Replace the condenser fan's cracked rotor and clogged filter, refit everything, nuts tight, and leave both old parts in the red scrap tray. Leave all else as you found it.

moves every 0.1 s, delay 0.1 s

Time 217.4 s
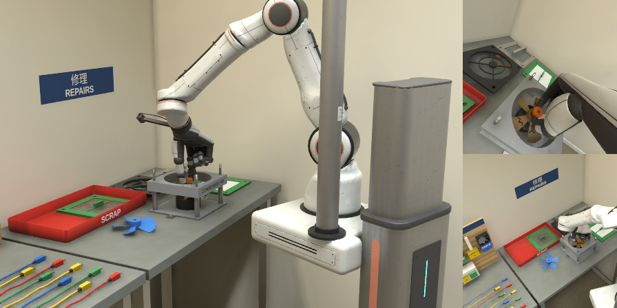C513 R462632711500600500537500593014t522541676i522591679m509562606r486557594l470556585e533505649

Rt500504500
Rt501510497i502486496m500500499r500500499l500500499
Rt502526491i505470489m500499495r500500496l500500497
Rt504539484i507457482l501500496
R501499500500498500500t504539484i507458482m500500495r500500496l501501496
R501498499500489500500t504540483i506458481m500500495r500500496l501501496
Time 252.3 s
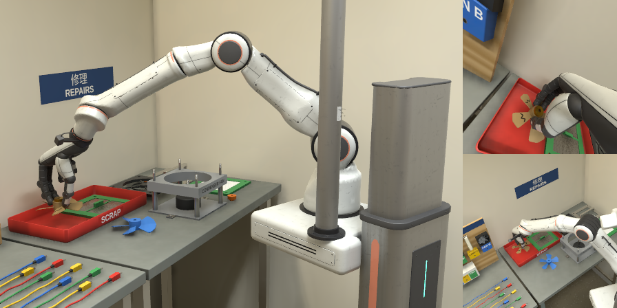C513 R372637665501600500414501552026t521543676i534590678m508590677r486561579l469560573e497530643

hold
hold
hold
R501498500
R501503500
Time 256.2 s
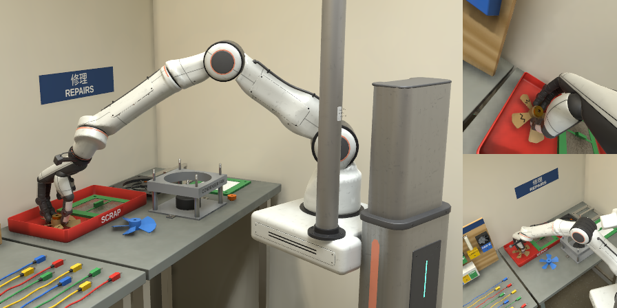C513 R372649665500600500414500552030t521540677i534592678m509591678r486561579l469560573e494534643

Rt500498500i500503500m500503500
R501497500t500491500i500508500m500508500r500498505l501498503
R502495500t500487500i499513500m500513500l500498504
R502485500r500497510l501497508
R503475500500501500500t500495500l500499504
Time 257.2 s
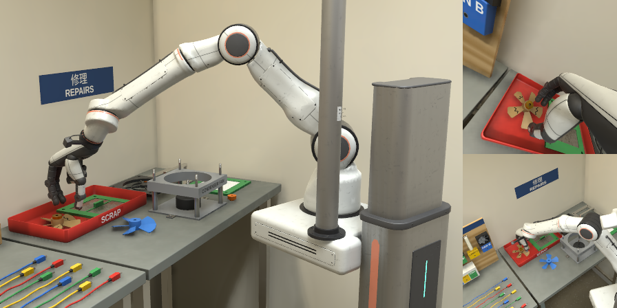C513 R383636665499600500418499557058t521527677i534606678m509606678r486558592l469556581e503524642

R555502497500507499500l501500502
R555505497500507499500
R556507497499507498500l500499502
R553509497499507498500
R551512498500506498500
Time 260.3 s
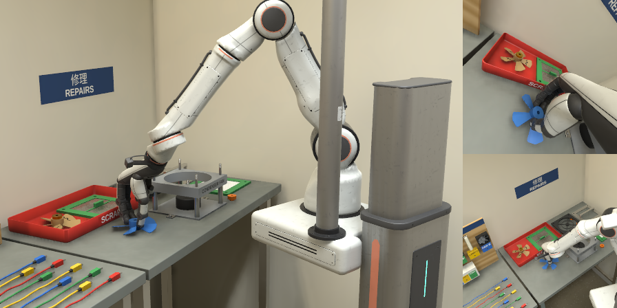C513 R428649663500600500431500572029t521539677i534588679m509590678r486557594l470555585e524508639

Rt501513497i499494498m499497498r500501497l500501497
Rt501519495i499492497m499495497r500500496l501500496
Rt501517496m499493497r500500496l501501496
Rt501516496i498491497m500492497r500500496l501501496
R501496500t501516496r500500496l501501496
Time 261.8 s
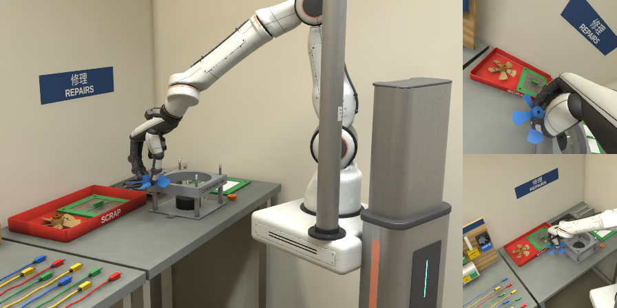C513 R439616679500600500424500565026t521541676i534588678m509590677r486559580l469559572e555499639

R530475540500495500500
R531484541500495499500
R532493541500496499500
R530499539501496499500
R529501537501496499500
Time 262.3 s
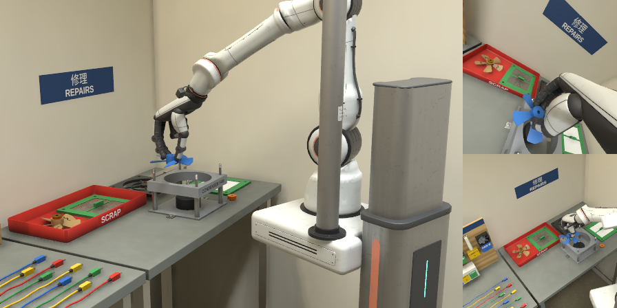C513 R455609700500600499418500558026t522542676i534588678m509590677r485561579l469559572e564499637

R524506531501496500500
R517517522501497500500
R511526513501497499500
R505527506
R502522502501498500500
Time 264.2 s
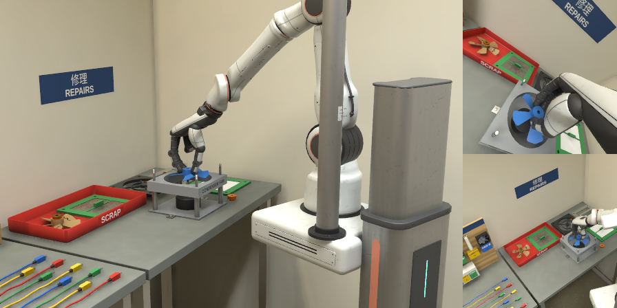C513 R463624711500600500415500552026t522542676i534588678m509590677r485561579l469559572e557499643

R500500499
R500501499
R501503499
R501505500
R501505500
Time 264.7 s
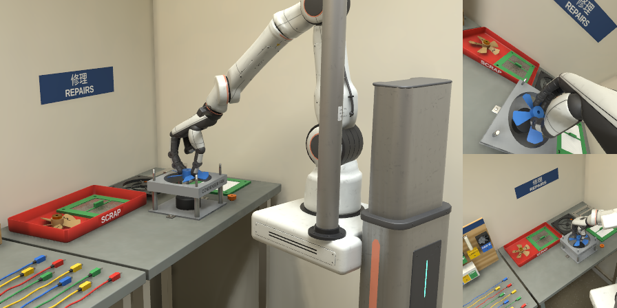C513 R462625711500600500415500552026t522542676i534588678m509590677r485561579l469559572e557499643

R501504500
R501503500
R501503500
hold
hold
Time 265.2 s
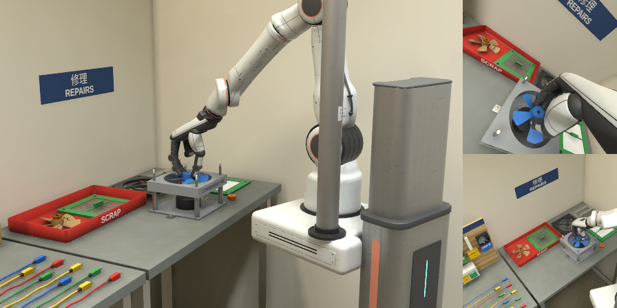C513 R462627711500600500415501552026t522542676i534588678m509590677r485561579l469559572e555499645

hold
R501506500
R501513500
R501517500
R501516499
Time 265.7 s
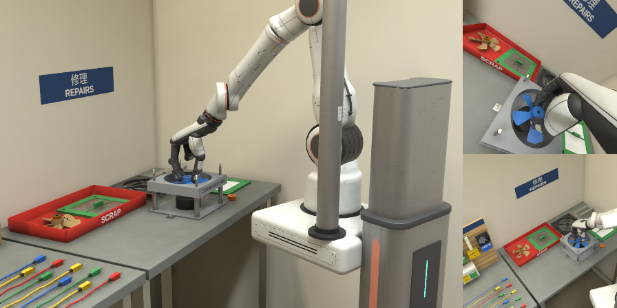C513 R462632711500600500415501552026t522542676i534588678m509590677r485561579l469559572e553500647

R500513499
R500511500
R501507500
R502505500
hold
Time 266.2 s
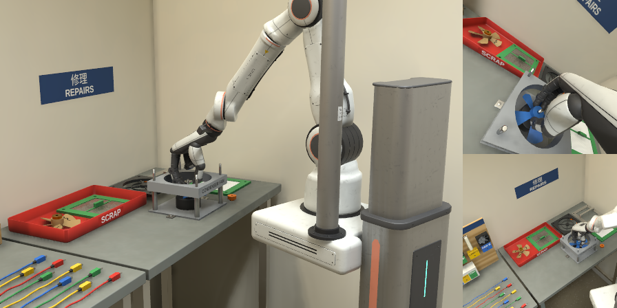C513 R463638711500600500415501552026t522542676i534588678m509590677r485561579l469559572e549501650

hold
hold
R500501500
hold
hold
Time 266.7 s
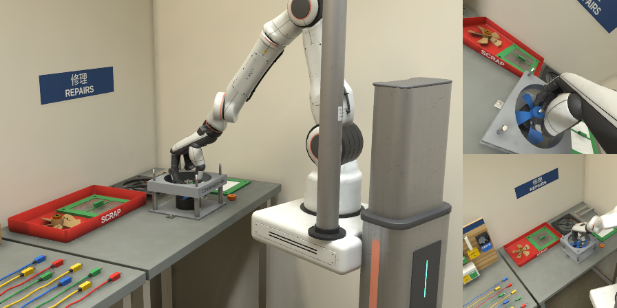C513 R462638711500600500415500552026t522541676i534587678m509590677r485561579l469559572e549501650

Rt501514496i498493498m500494498
R501499499t500505499i499497499m500498499
Rt500499500i500501500m500501500
Rt500499500m500501500
Rt500498500i500502500m500502500
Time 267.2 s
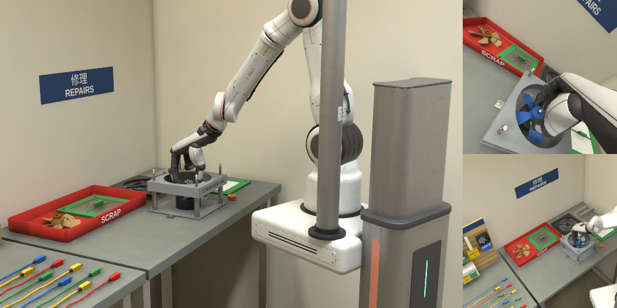C513 R462638711500600500415500552030t521539677i534589678m509591677r485561579l469559572e549501650

R501499500t500498500i500502500m500502500
R501498500t500495500i500508500m500506500r500499502l500499502
R500496500t500494500i500510500m500510500r501496504
R500489500m500507500r500497509l501497507
R501483500t500498500m500503501r500499506l501498505
R501476500r500500504l502497505
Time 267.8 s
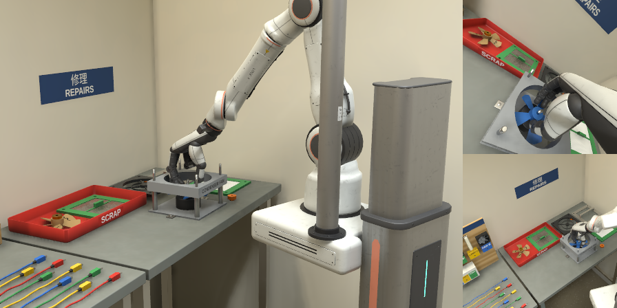C513 R462635711500600500415500552046t521533677i534600678m509601677r486557586l469557577e552500648

R501471500i499500500r500500503l501499506
R501473500
R502480500r500500503l500501504
R501489500r500500503
R501495500r500500503
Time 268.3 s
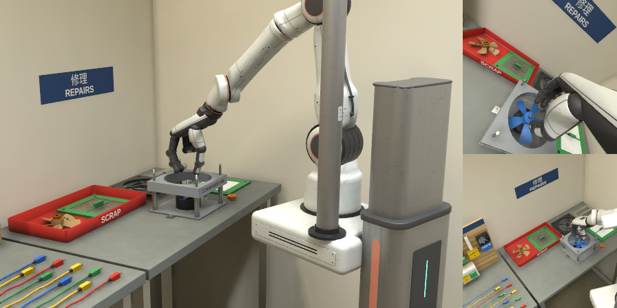C513 R462623711500600500415500552046t521533677i533600678m509600678r486557591l470555584e558499642

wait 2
Rr500500501
hold
Rt500496501i500506502m500496497
Rt500482503i497521504m498477483
Rt500466501i492537501m498465459
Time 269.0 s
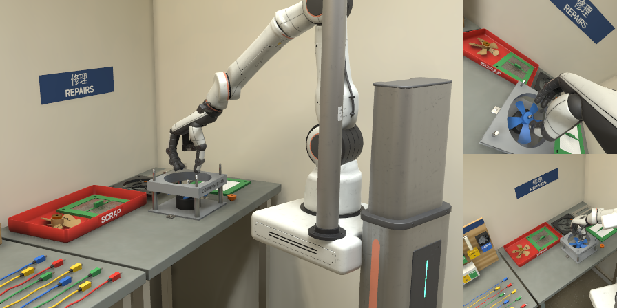C513 R462622711500600500415500552052t521527678i533608680m508592673r486557594l470556584e558499642

Rt500459498i491538497m500467444
Rt500469496i491527495m501485449
Rm501497470
Rm501500488
Rm501500496
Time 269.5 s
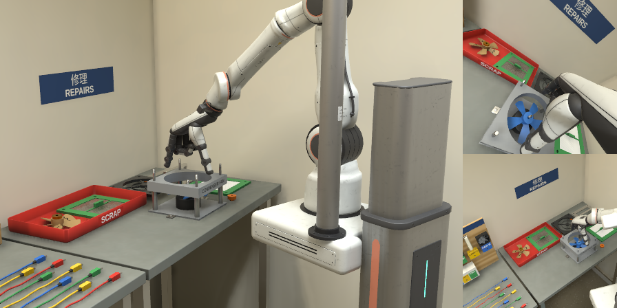C513 R462622711500600500415500552098t521485675i522647677m508562607r486557594l470556584e558499642

R499499499t501502501i500498501
R491500495t501507501i500492501
R482501491t500512501i500489501
R475501488t500513501i500489501
R472501486i500488500
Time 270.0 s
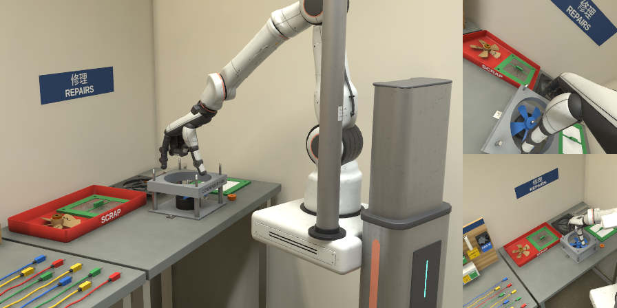C513 R455623708501600500415501552083t521495676i522636678m509561606r486557594l470556584e555499644

R472501485i500487500
R472501485i500489500
R472501485t500501498i500488500
R472502485t500508499i500488500
R472503485t500510500i500488500
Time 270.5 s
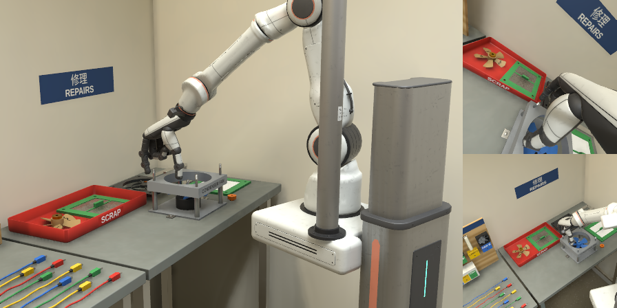C513 R440624700501600500415501552065t522503677i522616678m509561606r486557594l470556584e546501646

R472504485t500511500i500488500
R472504486t500511500i500490500
R472504486t500511500i500495500
R473505487t500511500i500497500
R473505486t500511500
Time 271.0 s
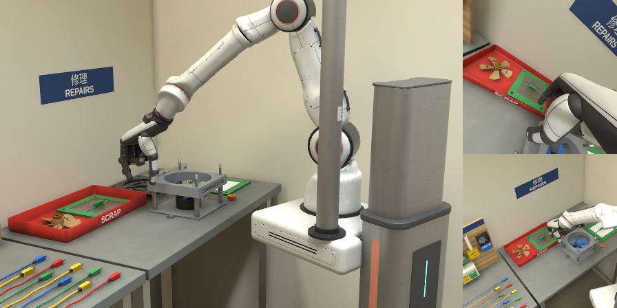C513 R424627692501600500415501552041t522520677i522604678m509561606r486557594l470556584e535505648

R474506486t500511500
R473506486t500503499i500494499m500500499r500500499
R473506486t500501500i500499500m500501500r499500500
R473506486t500502500i500499500r499500500
R474506487t500510499i500494499m500500498r500500498l500500498
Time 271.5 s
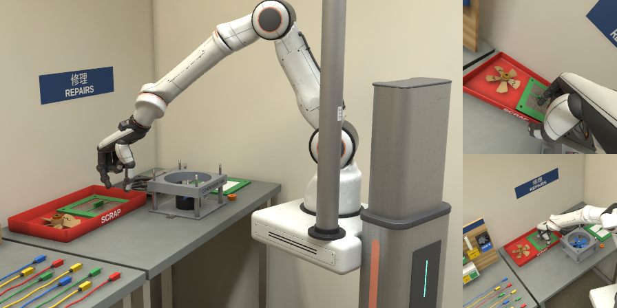C513 R410631684501600500415501552032t522528676i522600678m509562605r486557593l470556584e525509648

R473506487t500501500i499500500m499500500r501500500l501500500
R473505487t499500500i499502500
R474506486
R473506486t500499500m500500501l500500501
R473506486i500501500
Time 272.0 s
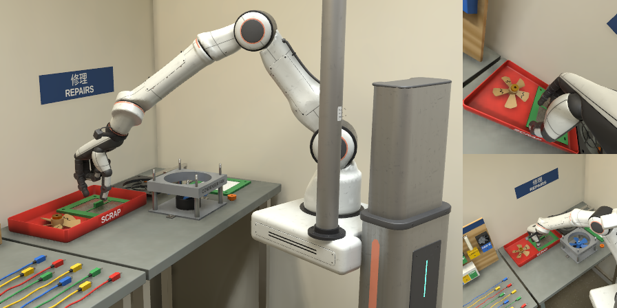C513 R393635676501600500415501552029t521531676i521602678m508562605r486557593l470556584e511517647

R473505486
R473506486
R473506487
R474506487
R476505488
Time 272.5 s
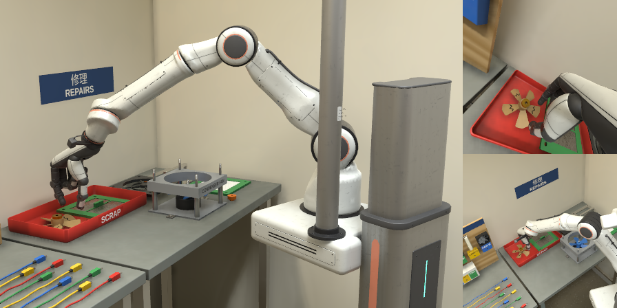C513 R379639669501600500415501552030t521531676i522602678m509562606r486557593l470556585e502525645

R479504489
R488502493
hold
hold
hold
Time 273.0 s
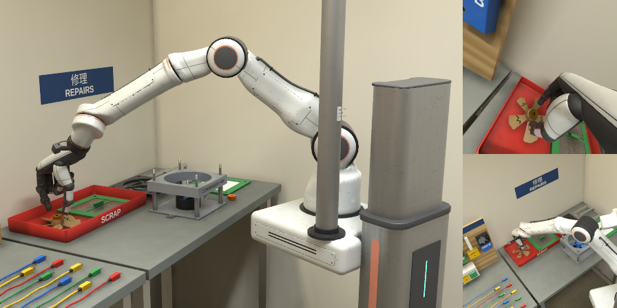C513 R372641665501600500415501552030t521531676i522602678m509562606r486557593l470556585e496532643

hold
R501504499500500501500t500502500i500498500
R500509499t500505500i500496500
R500511499i500496500
R500508500t500504500i500495500
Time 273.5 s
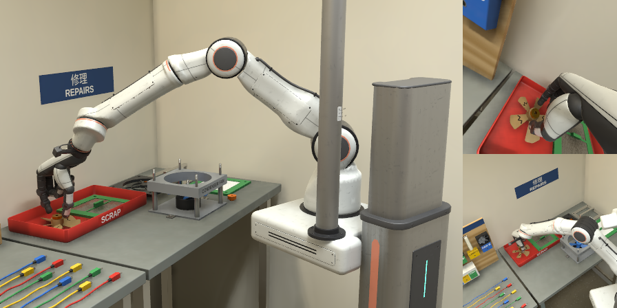C513 R371644665500600500415500552026t521534676i522600678m509562606r486557593l470556585e495532643

R502505500t500503500i500495500
R502503500t500503500
Rt500503500i500495500
Rt500504500i500495500
hold
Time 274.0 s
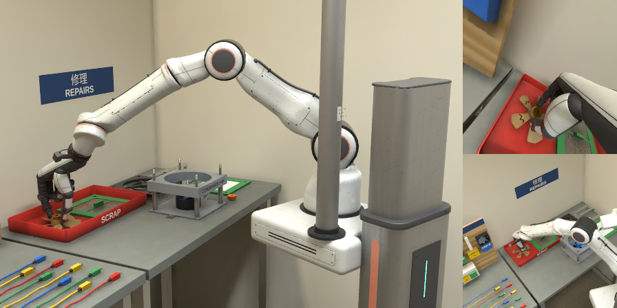C513 R371647665500600500415500552018t522539676i522594678m509562606r486557593l470556585e494534643

Rt500504500i500495500
Rt499499500i499499500
Rt500504499i500495498m500500499r499500499l500500499
Rt500505499i500494498m500500496r499501497l500500497
Rt501507499i501493499m500499495r500500496l501500496
Ri500496499m500500495r500500496
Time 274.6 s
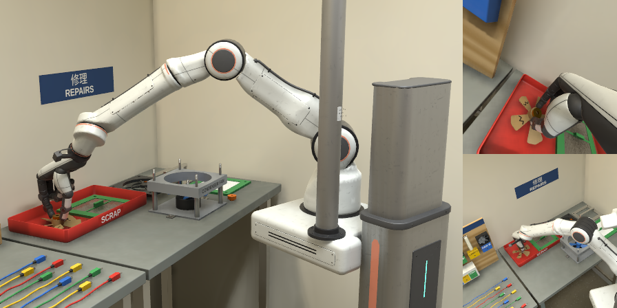C513 R371646665500600500415500552012t522542676i522588677m509562603r486557592l470556583e494533643

Rt500506499i500496499m500500496r500501496l501501497
R501497500m500501496l500501497
R502492500
R503484500t501506498i501495499r500501498
R506477502
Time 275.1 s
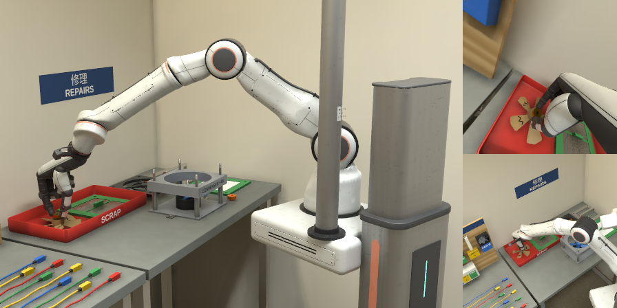C513 R372643665500600500415500552011t521543676i522588678m509563597r486558587l470557578e496532643

R517474508t501508498i501493498m500500497r500501497l500501498
R530474514
R539477518t501509498i501491497m500500496r500501497l500501497
R543480520
R545483522t501511497i501489497m500501496r499501497l500501497
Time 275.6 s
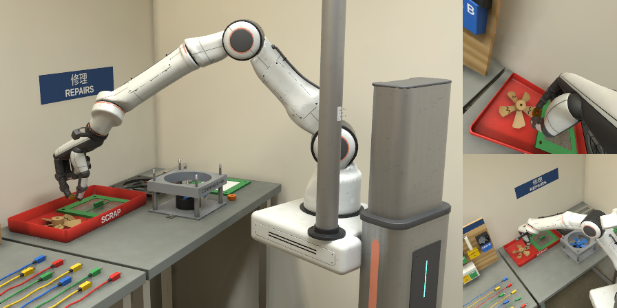C513 R387631673499600500415499552010t522544676i522587677m509563593r486559583l469558575e510518645

R546484522
R546485522m500501497r499501497
R547485522
R546485522
R547484522
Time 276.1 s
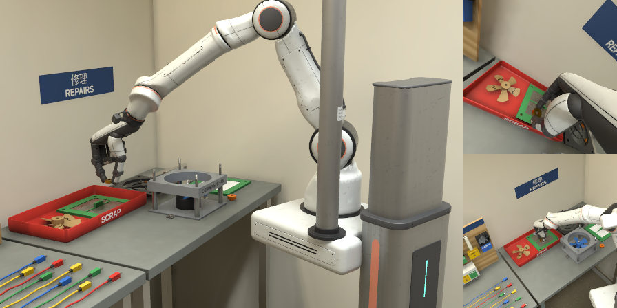C513 R411623685499600500415499552010t522544676i522587677m509564590r485560580l469559573e530506647

R546484522
R546485522
R547487522
R547488522
R547492523
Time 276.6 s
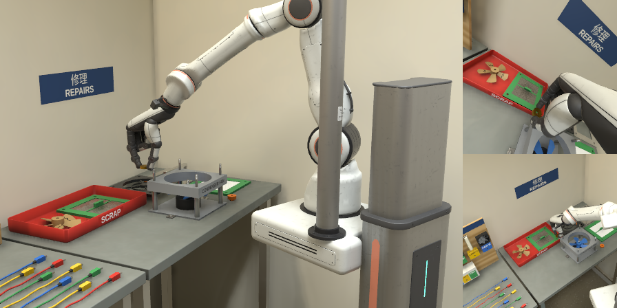C513 R433616696499600500415499552010t522544676i522587677m509564590r485560580l469559573e545501645

R547498523
R548505523
R545509522
R538516519
R527521514
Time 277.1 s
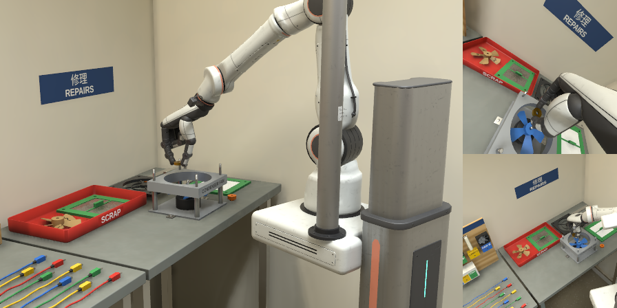C513 R459618709499600500415499552010t522544676i522587677m509564589r485560580l469559573e559499641

R515522508
R506520504
R502515501
R501511500
hold
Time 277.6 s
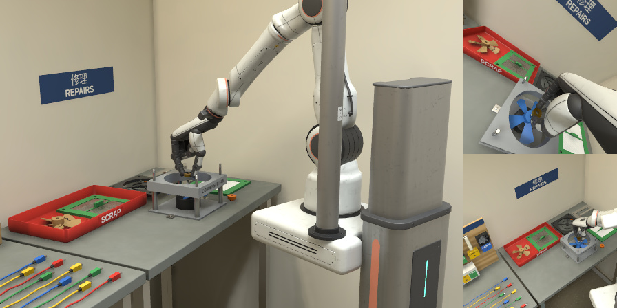C513 R463628711500600499415500552010t522544676i522587677m509564590r485560580l469559573e555499645

hold
hold
hold
R500500500
R500501500
R500502500
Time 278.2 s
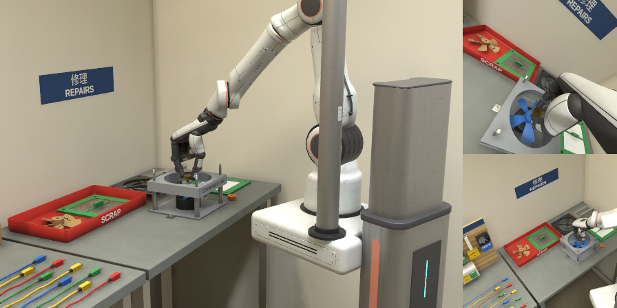C513 R462629711500600500415500552010t522544676i522587677m509564590r485560580l469559573e555500645

R501502499
R501503499
R501503500
R501503500
R501502500
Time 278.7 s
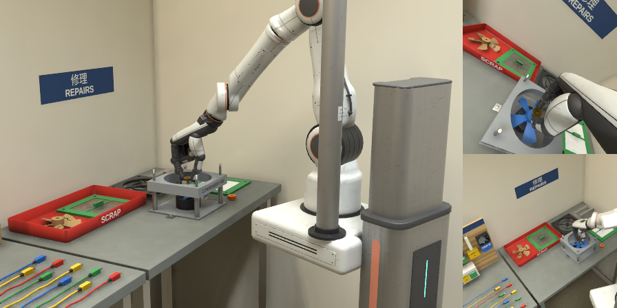C513 R462630711500600500415500552010t522544676i522587677m509564590r485560580l469559573e554500646

hold
hold
hold
R500505500
R500511500
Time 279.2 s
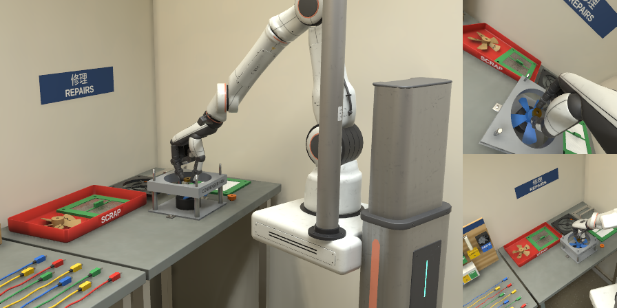C513 R462632711500600500415500552010t522544676i522587678m509564589r485560580l469559573e553500647

R501510500
R501506500
R501502500
hold
hold
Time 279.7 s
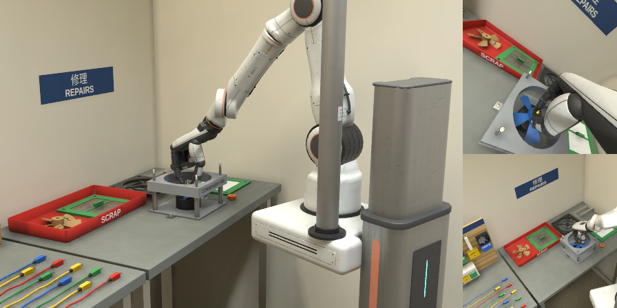C513 R462635711500600500415500552010t522544676i522587678m509564589r485560580l469559573e551500649

hold
R501501500
hold
R501501499
hold
hold
